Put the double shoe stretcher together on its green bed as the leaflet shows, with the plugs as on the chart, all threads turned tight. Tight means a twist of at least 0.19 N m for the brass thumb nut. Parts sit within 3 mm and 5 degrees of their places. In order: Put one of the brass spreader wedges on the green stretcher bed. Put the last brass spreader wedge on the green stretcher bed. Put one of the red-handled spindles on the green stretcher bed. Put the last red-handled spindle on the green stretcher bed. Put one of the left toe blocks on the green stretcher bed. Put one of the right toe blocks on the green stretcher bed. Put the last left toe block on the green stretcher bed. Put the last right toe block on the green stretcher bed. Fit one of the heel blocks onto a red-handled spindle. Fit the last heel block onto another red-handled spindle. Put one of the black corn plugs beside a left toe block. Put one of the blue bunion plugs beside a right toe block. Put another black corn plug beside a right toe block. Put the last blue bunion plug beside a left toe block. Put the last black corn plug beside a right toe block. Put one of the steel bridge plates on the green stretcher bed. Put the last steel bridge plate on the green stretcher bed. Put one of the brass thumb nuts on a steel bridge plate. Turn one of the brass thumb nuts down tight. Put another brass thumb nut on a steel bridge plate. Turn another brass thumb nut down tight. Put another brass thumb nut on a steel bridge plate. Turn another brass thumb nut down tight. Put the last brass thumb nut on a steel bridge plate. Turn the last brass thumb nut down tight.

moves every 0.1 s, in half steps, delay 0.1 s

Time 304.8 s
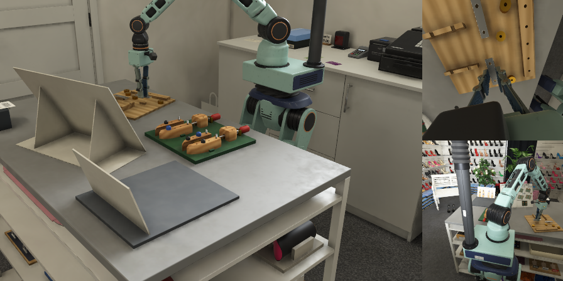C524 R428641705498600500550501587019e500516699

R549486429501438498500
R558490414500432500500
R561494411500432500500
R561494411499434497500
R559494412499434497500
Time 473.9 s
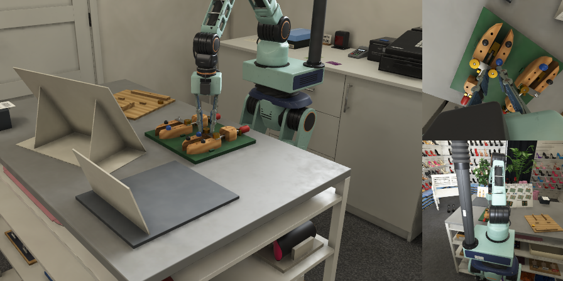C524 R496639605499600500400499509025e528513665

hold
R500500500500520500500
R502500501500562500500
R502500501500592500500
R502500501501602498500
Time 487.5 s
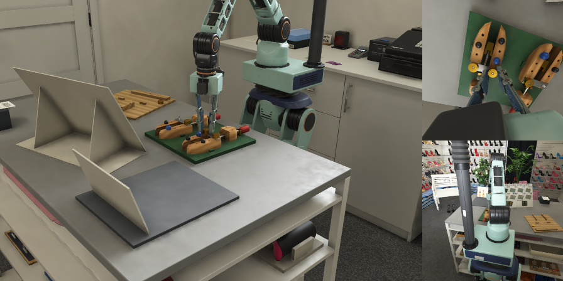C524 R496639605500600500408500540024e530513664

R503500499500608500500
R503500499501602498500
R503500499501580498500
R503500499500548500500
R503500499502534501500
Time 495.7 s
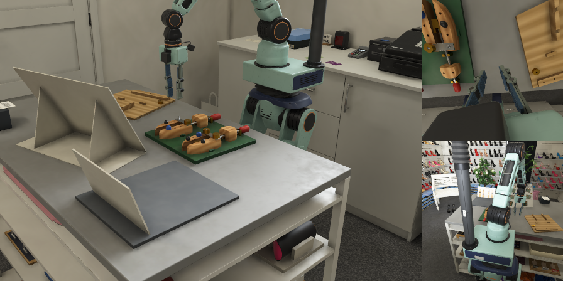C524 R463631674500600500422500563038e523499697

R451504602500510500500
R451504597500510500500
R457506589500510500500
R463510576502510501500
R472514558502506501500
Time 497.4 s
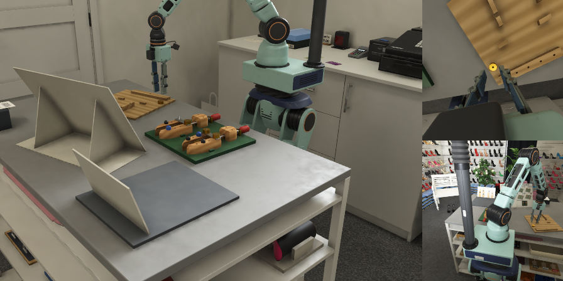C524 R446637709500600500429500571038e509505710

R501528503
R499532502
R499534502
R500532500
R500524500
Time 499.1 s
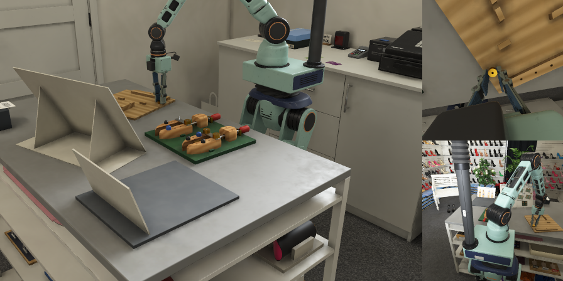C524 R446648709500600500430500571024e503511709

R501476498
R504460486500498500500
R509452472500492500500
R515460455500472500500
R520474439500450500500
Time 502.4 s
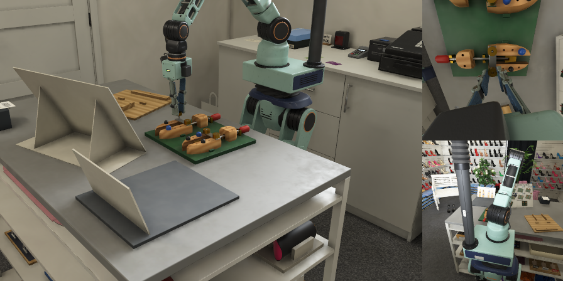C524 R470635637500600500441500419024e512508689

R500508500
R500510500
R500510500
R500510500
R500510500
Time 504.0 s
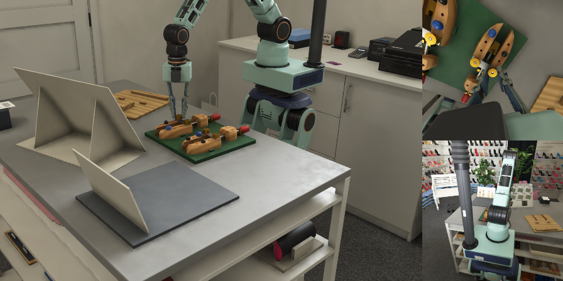C524 R470638636500600500402500518024e518509681

R500506500502608501500
R500506500502608501500
R500506500502608501500e527506465
R500506500502610501500
R500506500502608501500
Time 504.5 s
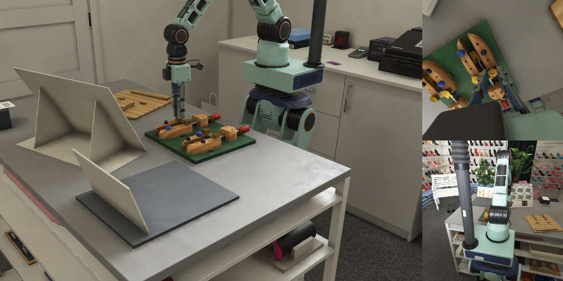C524 R470638637500600500462500593024e524509673

R500506500503608499500
R500506500503608499500
R500506500502608501500
R500506500502606501500
R500506500503606499500
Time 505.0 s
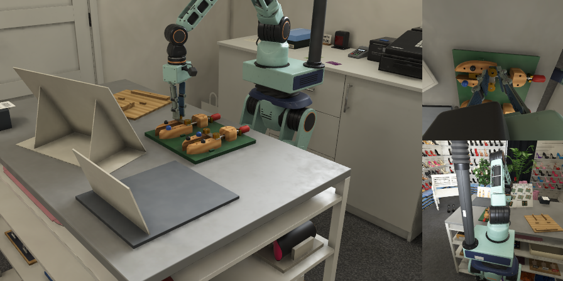C524 R470638637500600500559500581024e530511666

R501506498503610499500
R503506499502610501500
R503506499502608501500
R502506501503606499500
R503506499503606499500
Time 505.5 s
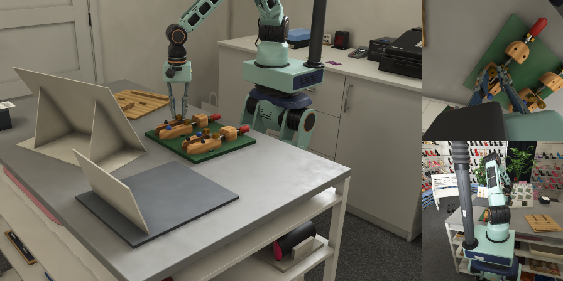C524 R470638637500600500600500493024e537514659

R503506499503608499500
R503506499503608499500
R503506499503602499500e525530466
R503506499503562499500
R503506499500524500500
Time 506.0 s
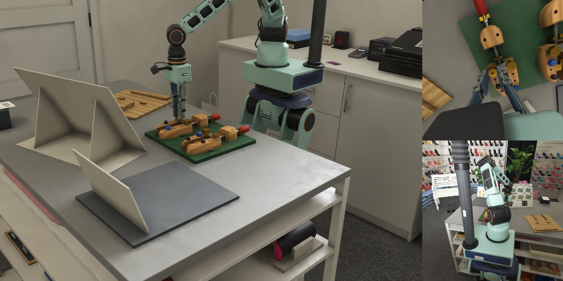C524 R470638637500600500558500418024e543520651

R503506499500504500500
hold
R500500500500500500500
hold
hold
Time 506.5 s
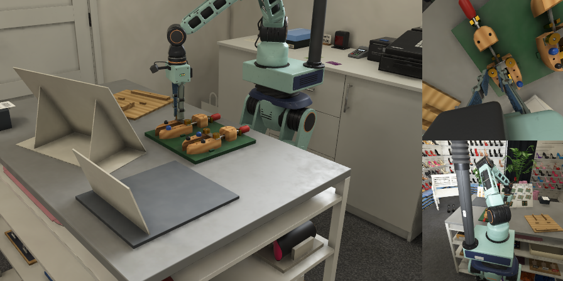C524 R470638637499600500541500409024e544521650

hold
R500500500500500500510
R500500500500500500508
hold
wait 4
R501504498
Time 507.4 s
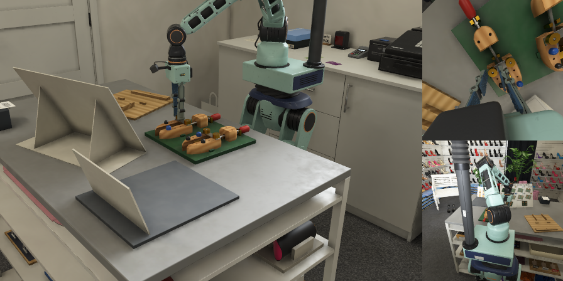C524 R470638637499600500541500409032e544521650

R501508498501498498500
R500508500501466498500
R500502500498424499500
R500498500497402501500
R499500502499396502500
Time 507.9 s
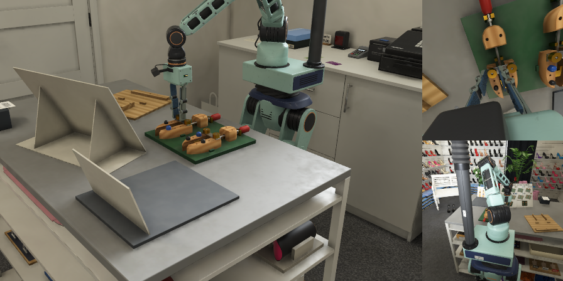C524 R470639636500600500572500430032e541520652

R500500500500396500500
R500500500498398499500
R500498500498396499500
R500498500498398499500
R500500500498396499500
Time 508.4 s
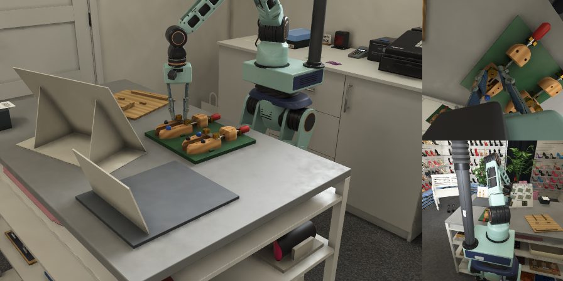C524 R470639636500600501598500522032e535514659

R500500500498398499500
R500500500498396499500
R500500500498396499500
R500498500500396500500
R500500500500398500500
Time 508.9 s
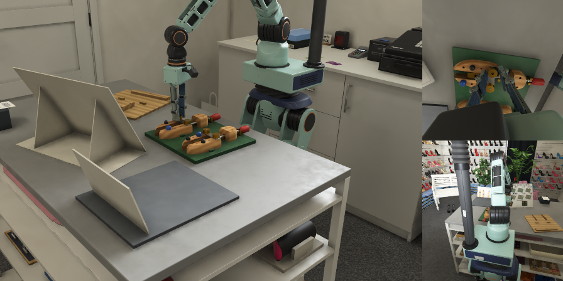C524 R470639637500600501536499593032e529511667

R500500500498398499500
R497500501498396499500
R499498502498396499500
R500500500498400499500
R500500500498398499500
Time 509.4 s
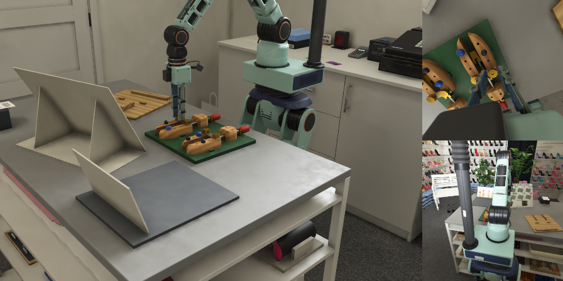C524 R470639636500600501451499587032e523509674

R500500500500396500500
R500500500500396500500
R500500500498398499500
R499500502498398499500
R499500502500396500500
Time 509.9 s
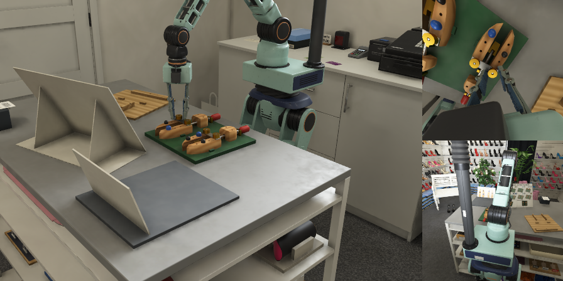C524 R470639636500600500400500498032e517509681

R500500500501396498500
R500500500501396498500
R500500500498398499500
R500500500498398499500
R500500500500434500500
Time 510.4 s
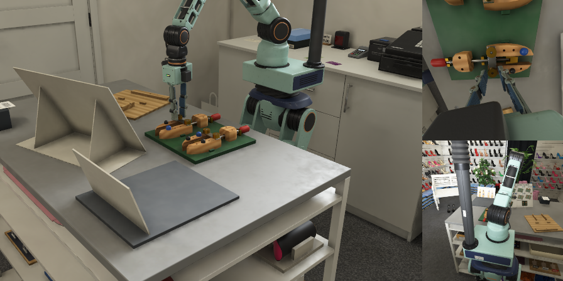C524 R470639636500600501438500421032e511510688

R500500500500472500500
R500500500
R500500500500502500481
hold
hold
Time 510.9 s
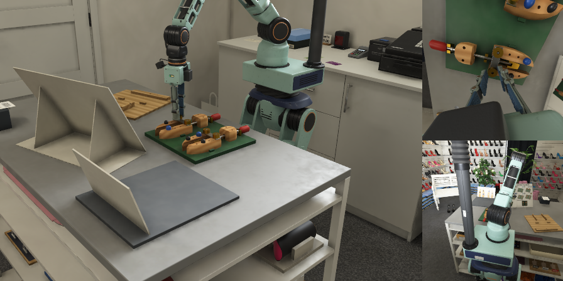C524 R470639637500600501465501406029e509511690

hold
R500500500500502500500
R500500500500534500500
R500500500500576500500
R500500500500598500500
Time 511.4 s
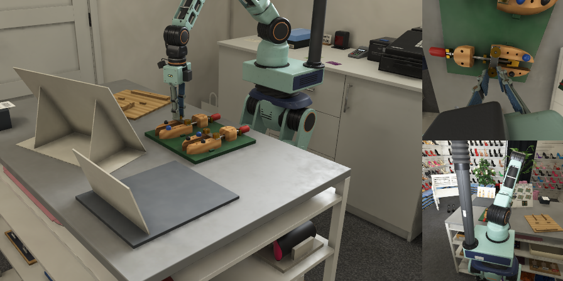C524 R470639637500600501448500415024e510511689

R501500498500604500500
R501500498502604501500
R501500498502602501500
R501500498502602501500e528496468
R499500497502604501500
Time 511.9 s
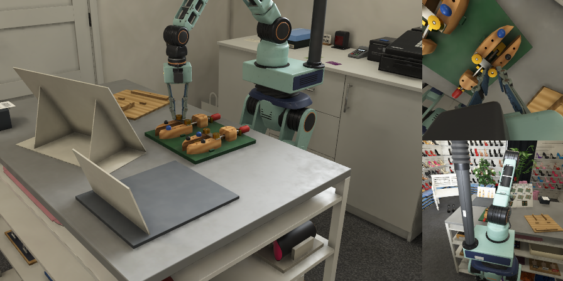C524 R470639637500600500400500496024e515509683

R499500497502602501500
R499500497501602503500
R499500497501602503500
R499502497502604501500
R498502499502604501500
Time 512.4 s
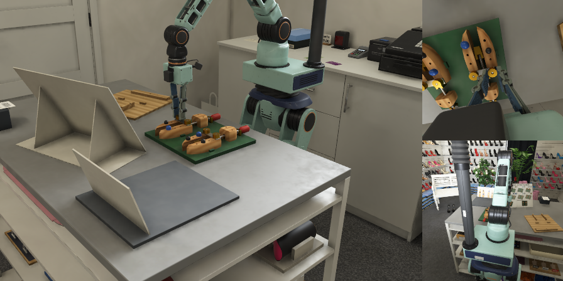C524 R470639637500600500441500581023e522509675

R498502499502604501500
R498502499502602501500
R498502499502604501500
R498502499502604501500
R498502499503604502500
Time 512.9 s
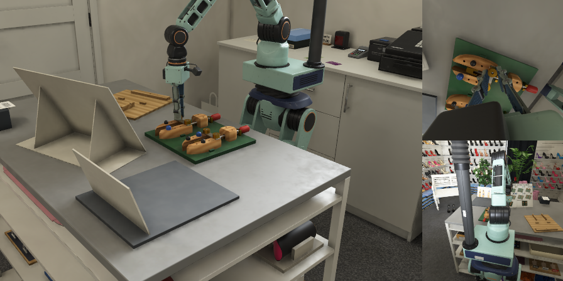C524 R470639636500600500534500594023e528510669

R500502500503604499500
R499502502503602499500
R499502502503602499500
R499502502503604499500
R500502500502606501500
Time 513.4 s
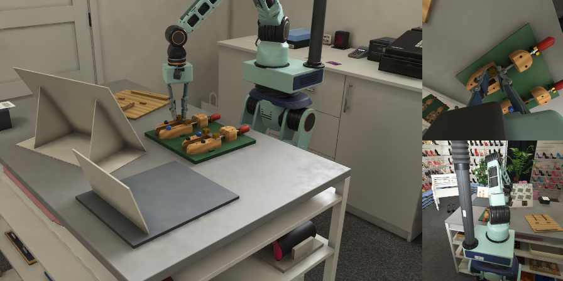C524 R470639636500600500597500523023e534513662

R502502501503602499500
R502502501503602499500e527524465
R502502501503604499500
R502502501503604499500
R502502501503600499500
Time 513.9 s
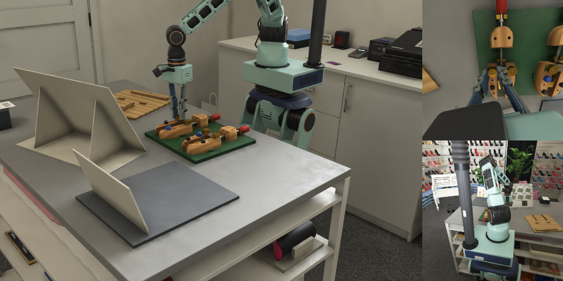C524 R470639636500600500574500433023e540518654

R503502499502570501500
R503502499502526501500
hold
hold
R501502498500500500510
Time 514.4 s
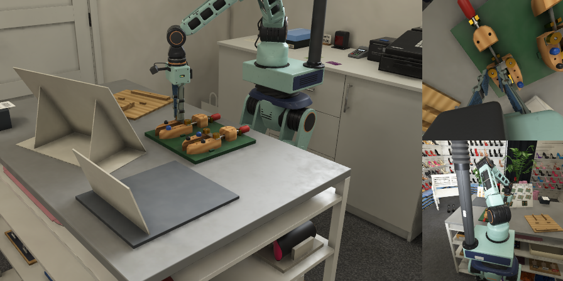C524 R470639637499600500541501409023e543521650

hold
hold
R499500502
R499500502500484500500
R499500502500444500500
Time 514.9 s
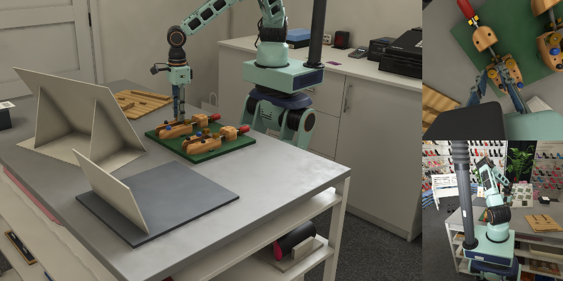C524 R470639636499600500542501409033e543521650

R500500500498410499500
R500500500498398499500
R500500500498396499500
R500500500500396500500
R500498500500396500500
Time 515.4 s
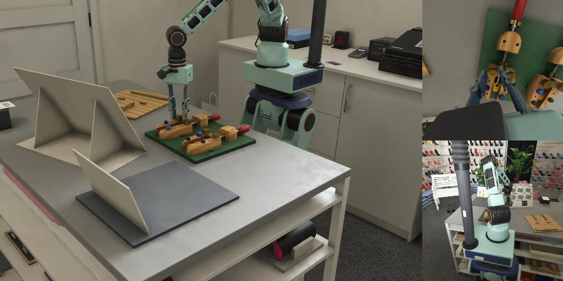C524 R470639637500600501593500463033e538517656

R500498500498396499500
R498500499498396499500
R499500502498398499500
R500498500498398499500
R500500500498396499500
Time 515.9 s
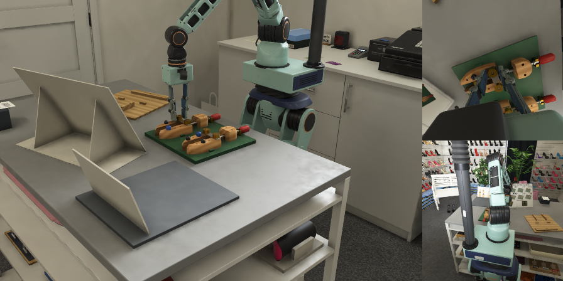C524 R470639636500600501582500557033e532513663

R500500500498396499500
R500500500498396499500
R499500502498396499500
R500500500498398499500
R500498500498398499500
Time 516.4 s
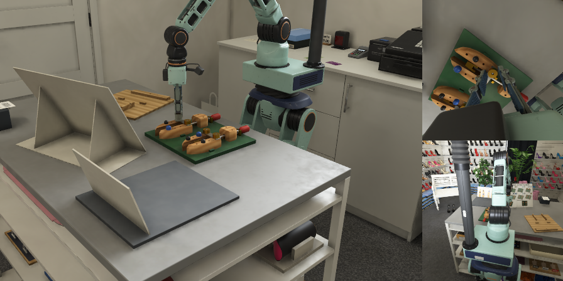C524 R470639637500600501488499599033e526510670

R500498500500398500500
R500500500500396500500
R500500500498396499500
R499500502498396499500
R499500502498398499500
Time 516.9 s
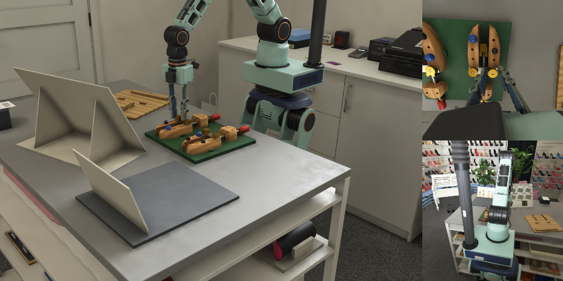C524 R470639636500600500411500545033e520509677

R500500500500398500500
R500500500500396500500
R500500500499398497500
R500500500499398497500
R500500500500398500500
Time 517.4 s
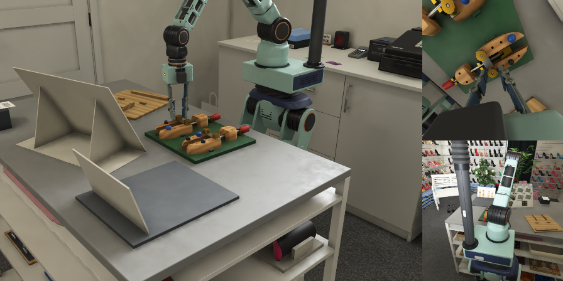C524 R470639636500600501413501451033e514510684

R500500500500396500500
R500500500498414499500
R497500501498454499500
hold
hold
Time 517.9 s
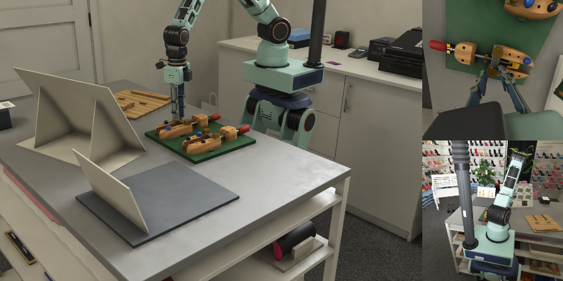C524 R470639637500600501464500407033e509511690

R501500498500502500480
hold
R500500500500500500500
R500500500
hold
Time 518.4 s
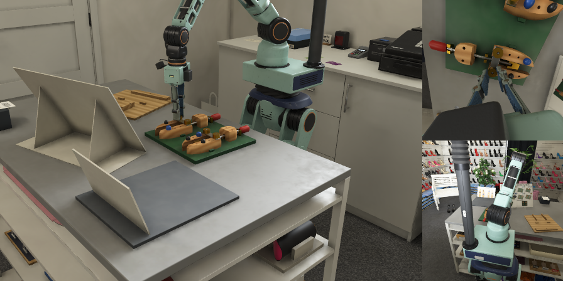C524 R470639636500600501464501407023e509511690

hold
R500500500500516500500
R500500500500556500500
R500500500500590500500
R500500500502602501500
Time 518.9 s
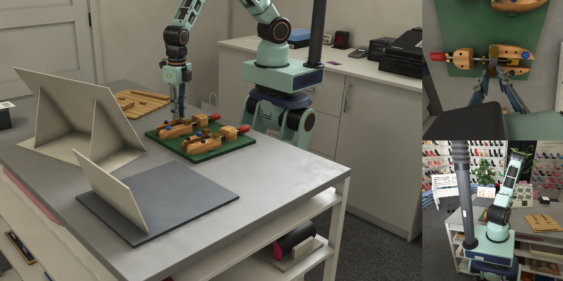C524 R470639637500600500440500420023e510511689

R500500500502604501500e529492466
R501500498502604501500
R501500498502602501500
R499500497502602501500
R499500497502604501500
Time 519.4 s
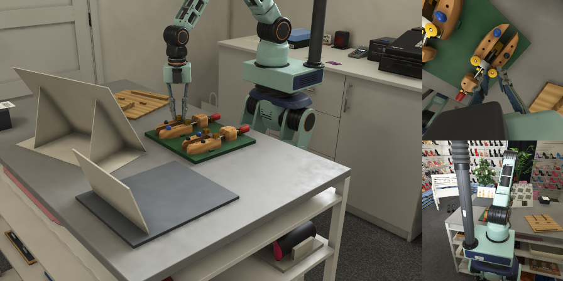C524 R470639637500600500400500506023e517509682

R499500497502604501500
R499502497502602501500
R498502499502602501500
R498502499502602501500
R498502499502604501500
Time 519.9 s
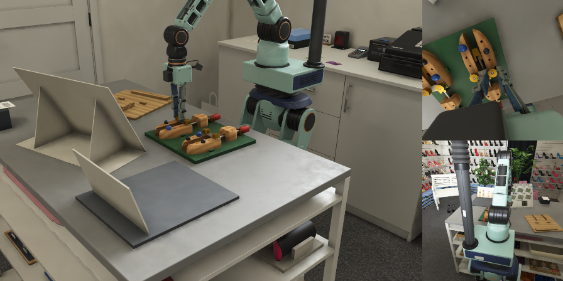C524 R470639637500600500449500586023e522509675

R498502499503604502500
R498502499504604501500
R498502499503602499500
R498502499502602501500
R500502500503602502500
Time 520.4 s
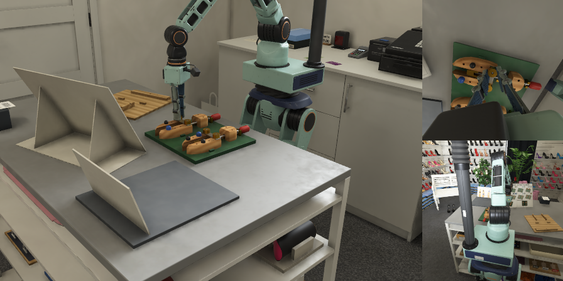C524 R470639636500600500544500590023e528511668

R500502500504602501500
R500502500503604499500
R500502500503604499500
R500502500503602499500
R500502500503602499500
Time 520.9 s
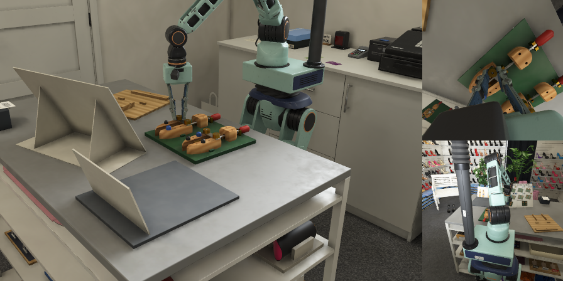C524 R470639636500600500597500523023e534514661

R502502501503602499500e526522467
R502502501503602499500
R502502501503602499500
R502502501503602499500
R502502501503586499500
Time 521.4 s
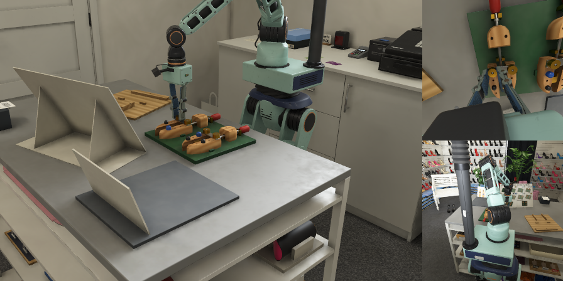C524 R470639636500600500567500426023e541519653

R503502499503548499500
hold
hold
R503502499500500500510
hold
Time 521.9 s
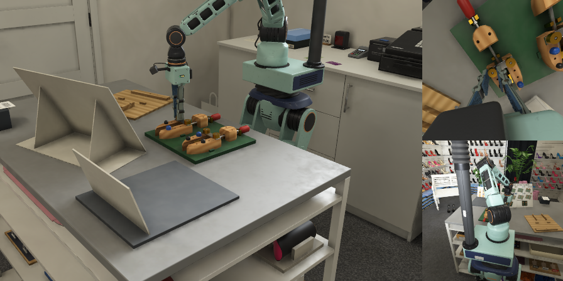C524 R470639637500600500541500409023e543521650

hold
R499500502503498499500
R499500502503496499500
R500502500500464500500
R500502500497422501500
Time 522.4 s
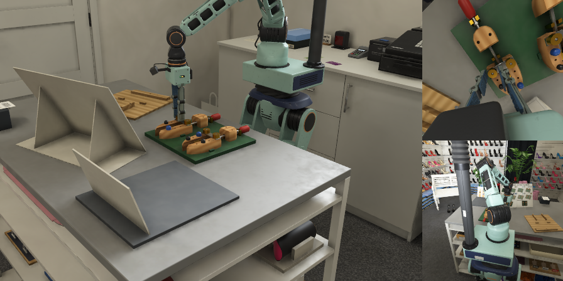C524 R470639636500600501545501411033e543522650

R500500500498402499500
R500500500498398499500
R500500500497398501500
R501500503497396501500
R500500500500396500500
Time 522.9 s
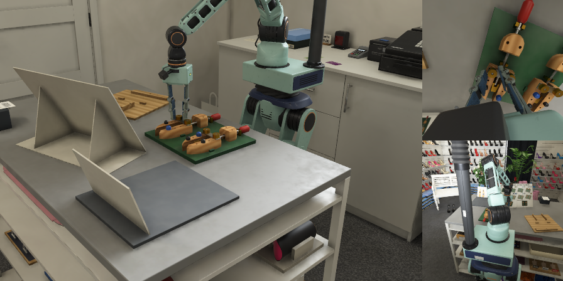C524 R470640637500600500598500482033e537516656

R499500497500398500500
R498500499498398499500
R499498502498396499500
R500498500498396499500
R501500498498398499500
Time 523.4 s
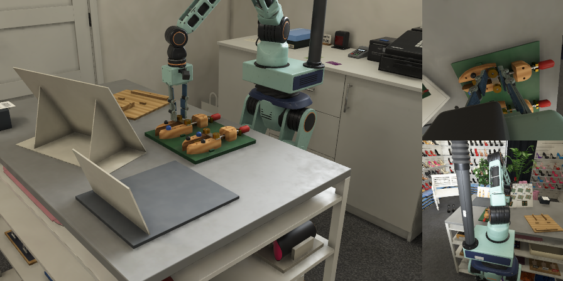C524 R470640637500600501569500572033e531512664

R500500500498396499500
R499500502498396499500
R499498502498396499500
R500498500498396499500
R500500500500398500500
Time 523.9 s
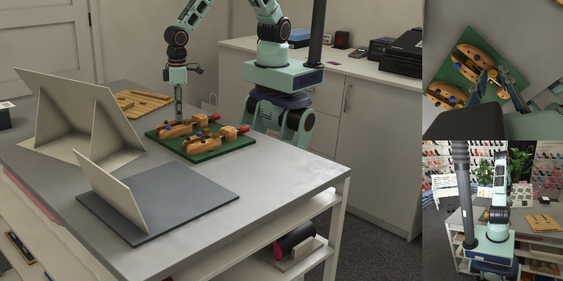C524 R470639636500600500479500598033e525510671

R500500500500396500500
R500500500498396499500
R500500500498398499500
R499500502500398500500
R500500500500396500500
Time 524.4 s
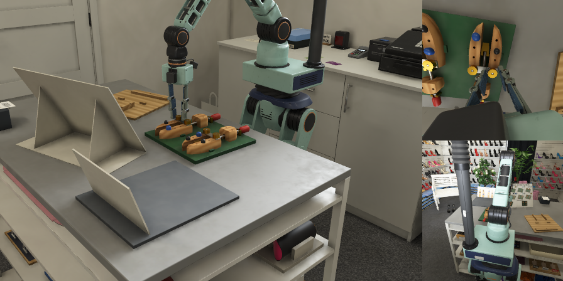C524 R470640636500600500407500536033e519509678

R500500500499396497500
R500500500499396497500
R500500500498398499500e482502520
R500500500500398500500
R500500500500396500500
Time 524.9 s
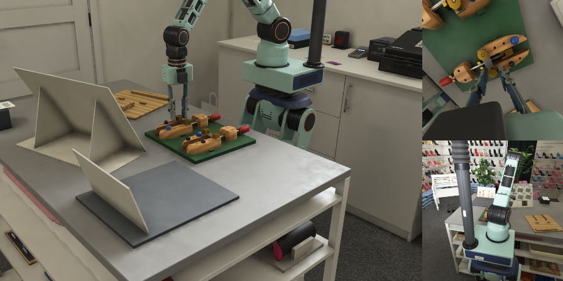C524 R470640636500600501418500443033e513510685

R499500502498400499500
R499500502498434499500
R500500500500476500500
R501500498500496500500
R500500500500500500480
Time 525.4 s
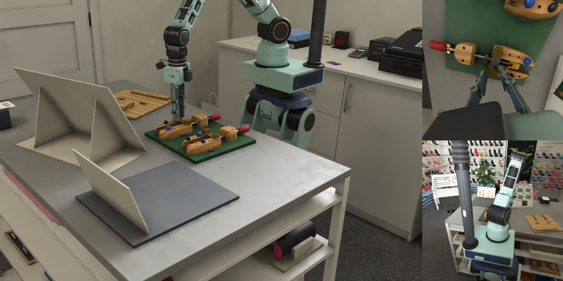C524 R470640637500600501464500407033e509511689

hold
hold
R500500500
R500500500500504500500
R500500500500536500500
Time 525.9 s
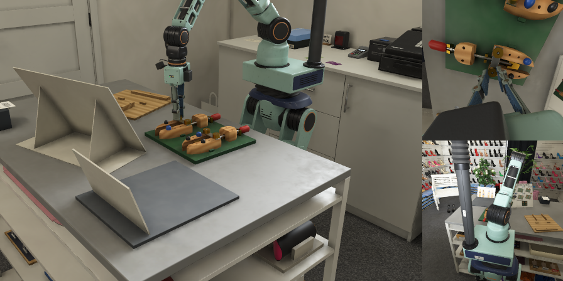C524 R470640636500600501464500407023e509511689

R500500500500576500500
R500500500500596500500
R501500498502602501500
R501500498502604501500
R501500498502604501500
